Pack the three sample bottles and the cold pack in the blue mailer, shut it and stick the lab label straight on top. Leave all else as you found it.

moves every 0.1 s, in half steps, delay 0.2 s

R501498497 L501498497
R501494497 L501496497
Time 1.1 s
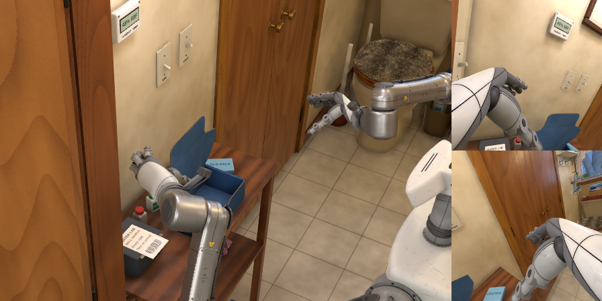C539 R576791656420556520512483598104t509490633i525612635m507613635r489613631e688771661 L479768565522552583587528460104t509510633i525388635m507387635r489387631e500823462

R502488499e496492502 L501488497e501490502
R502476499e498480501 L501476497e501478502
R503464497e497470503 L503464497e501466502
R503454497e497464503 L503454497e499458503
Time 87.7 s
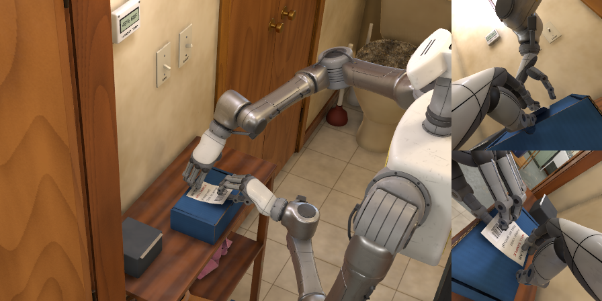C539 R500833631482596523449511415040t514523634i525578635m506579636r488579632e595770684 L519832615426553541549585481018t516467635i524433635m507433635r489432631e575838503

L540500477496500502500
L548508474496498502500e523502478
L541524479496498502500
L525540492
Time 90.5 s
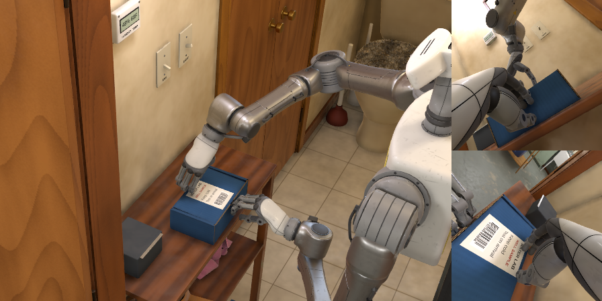C539 R496833626482596524449512415039t514523634i524577635m506579636r488579632e590771680 L528847612424553538548585477019t516467635i525432635m507432635r489432631e579839500

R552506474i501502500
R561506471 Li499500500
R565508469i501503500
R567508468e528514510
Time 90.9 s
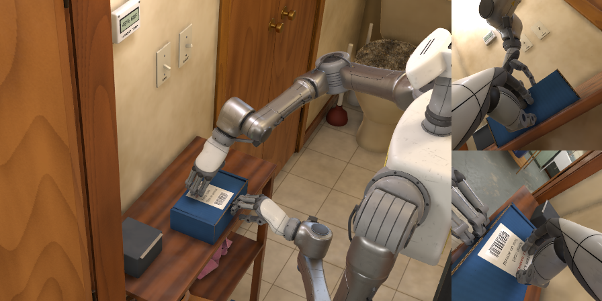C539 R503833622482595524449512415039t514523634i524577635m506579636r488579632e594773682 L528847612424553538548585477019t516467635i525432635m507432635r489432631e579839500

R560506471i501503501
R552506474i502503501
R528496495
R504482520
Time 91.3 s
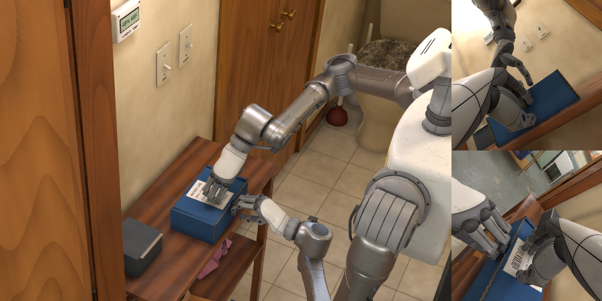C539 R515833617482595524449512415040t514523634i524578635m506579636r488579632e600776684 L528847612424553538548585477019t516467635i524432635m507432635r489432631e579839500

R469472545
R441470561i499499500
R429486574i499498500
R433508584
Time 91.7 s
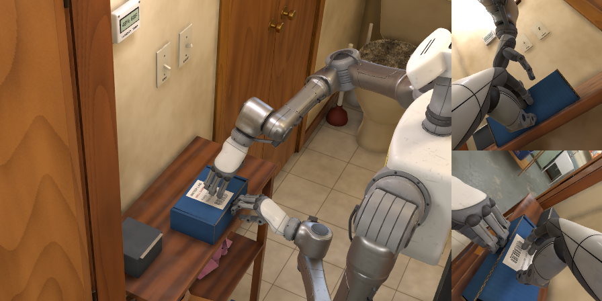C539 R513830622482595524449512415041t514523634i526581636m506579636r488579632e601773686 L528847612424553538548585477019t516467635i524432635m507432635r489432631e579839500

R452524567
R475526534
R499516503
R516506491
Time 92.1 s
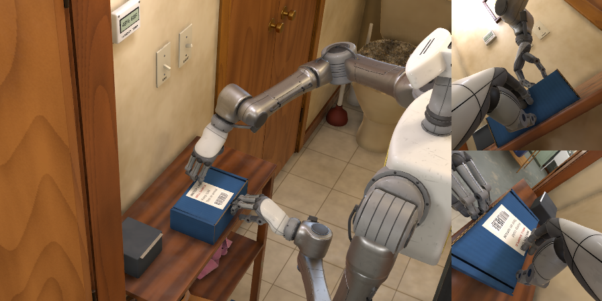C539 R501832637483596524449512415040t514523634i525579636m506579636r488579632e598767686 L528847612424553538548585477019t516467635i524432635m507432635r489432631e579839500

R531506485
R541506479i500502500
R552506474i501503500
R561506469
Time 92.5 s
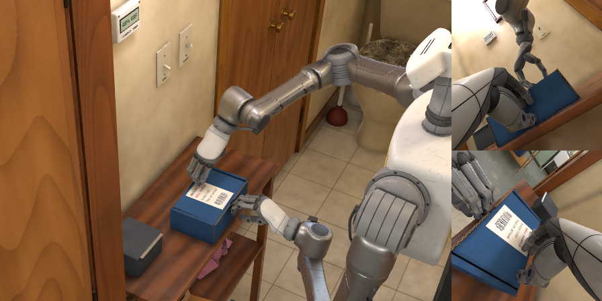C539 R503833636482595524449512415039t514523634i524577635m506579636r488579632e599769687 L528847612424553538548585477019t516467635i524432635m507432635r489432631e579839500

R566506466i501504501
R568506466
R561506469
R551508472i501503501
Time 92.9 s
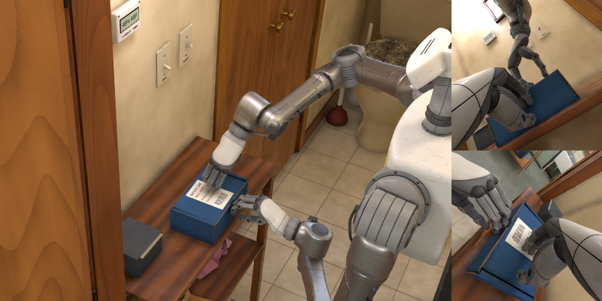C539 R515833630482595524449512415039t514523634i524578635m506579636r488579632e606771689 L528847612424553538548585477019t516467635i524432635m507432635r489432631e579839500

R535506479
Ri502503501
hold
hold
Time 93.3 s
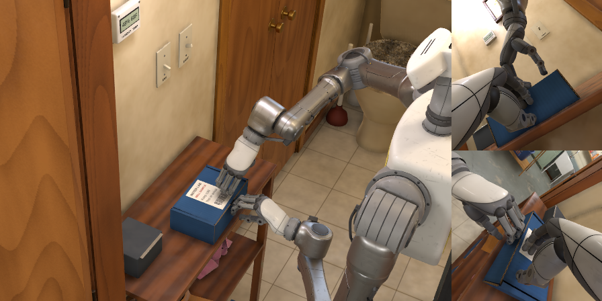C539 R523833626482595524449511415040t514523634i524578635m506579636r488579632e611774690 L528847612424553538548585477019t516467635i524432635m507432635r489432631e579839500

R506482500498504501500t500498500i502506501m500502500r500502500 L520492485497502497500t500502500i500498500m500498500r500497500
R509458505494508502500t499495500i502510500m500506500r500505500 L535484470494504492500t499505500i500494500m500494500r500494500
R514438529492510507500t499491500i500510500m500509500r500509500 L535466447492508486500t499509499i500491500m500491500r500491500
R521436552490512508500t498490500i499508500m500510500r500510500 L516450429491510482500t498510499i500489500m500490500r500490500
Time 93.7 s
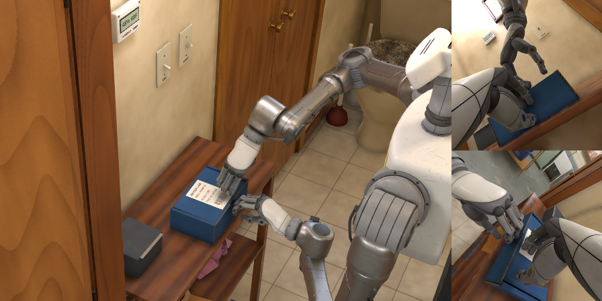C539 R523831627482596523447510416043t514522634i526582636m506580636r488581632e612774691 L531847611425555537549584475021t515468635i524431635m507431635r489430631e580839499

R528448579489514509500i499504500 L496436417489512483500t498511500i500490500m500490500r500490500e510492418
R530460594486514508500 L483432416489512485500t499507500r500493500e497488424
R531466602486514508500 L477430417491512484500e486486430
R533466603487514510500e591434521 L477430417491510484500e479484437
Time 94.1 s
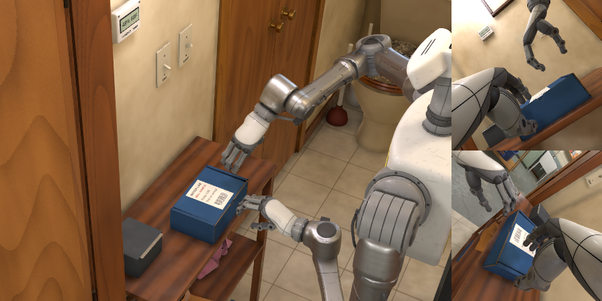C539 R528820639478596517440500420063t512512634i525591636m506591636r488591632e624766697 L533837597436566538556575465045t514480634i524418635m507418635r489418631e586838484

R535466602489514509500 L481440428490508487500e472484449
R533464601489514509500 L485454443492506490500e472484464
R527470586490512506500 L491474467495502493500e482490482
R524478568492510506500 L497490486e491498495
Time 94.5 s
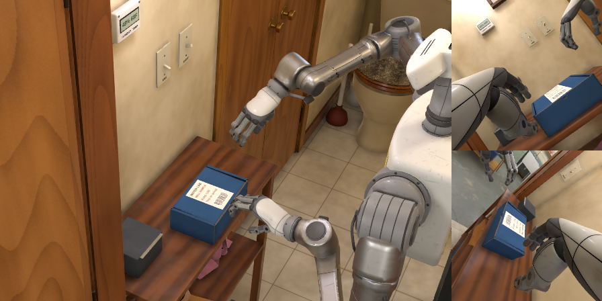C539 R534813660473596510433489427064t512511634i525591636m506591636r488591632e643753702 L529824581447575538561566456049t513482634i524417635m507416635r489416631e582835471

R513486536
R505494511
hold
hold
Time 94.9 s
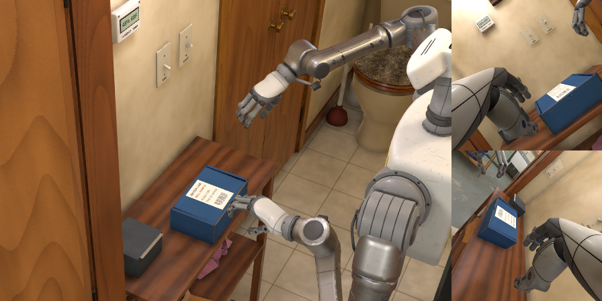C539 R538809672470595507429482431064t512511634i525591636m506591636r488591632e653744702 L529822579448577537562564455049t513482634i524417635m507416635r489416631e580834468

hold
L501498497
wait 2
R500498496
hold
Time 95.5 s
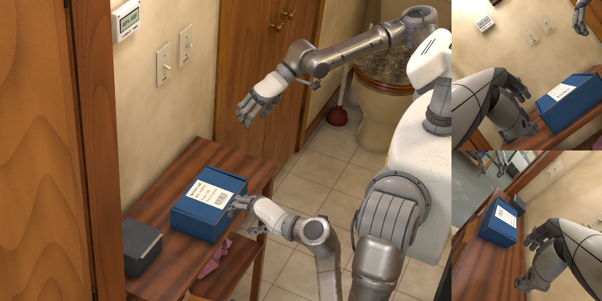C539 R538809672470595507429483431064t512511634i525591636m506591636r488591632e653744702 L529822579448577537562564455049t513482634i524417635m507416635r489416631e580834468

hold
hold
hold
hold
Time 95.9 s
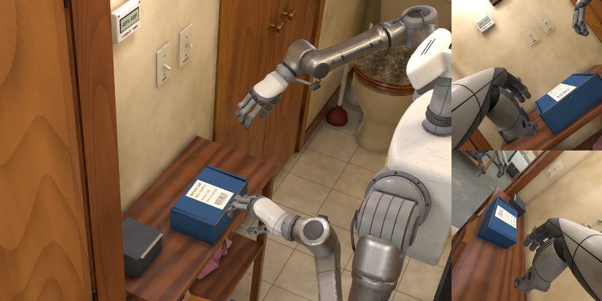C539 R538809672470595507429483431064t512511634i525591636m506591636r488591632e653744702 L529822579448577537562564455049t513482634i524417635m507416635r489416631e580834468

hold
hold
hold
hold
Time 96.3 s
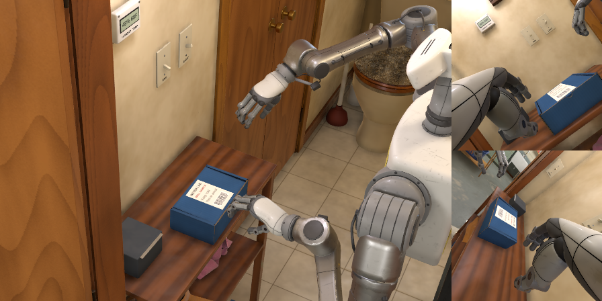C539 R538809672470595507429483431064t512511634i525591636m506591636r488591632e653744702 L529822579448577537562564455049t513482634i524417635m507416635r489416631e580834468

done
